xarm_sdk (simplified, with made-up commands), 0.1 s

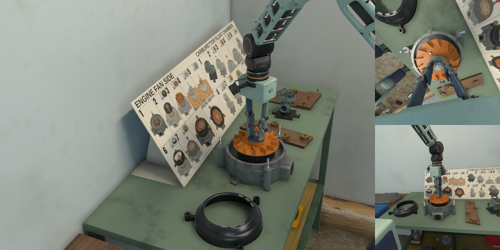R 472 -139 139, 0 0 -100, 94 -35 0, 31. Base. Camera 139 925 807, 41 -76 -50, -90 -44 -6
arm.set_servo_cartesian([472.4, -139.3, 138.7, 179.9, 0.0, 69.7])
arm.set_gripper_position(192)
base.move(0.0, 0.0, 0.0)

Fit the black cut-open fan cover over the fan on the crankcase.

arm.set_servo_cartesian([471.2, -134.7, 151.2, 179.9, 0.1, 69.7])
arm.set_gripper_position(196)
base.move(-0.1, -0.2, 0.0)
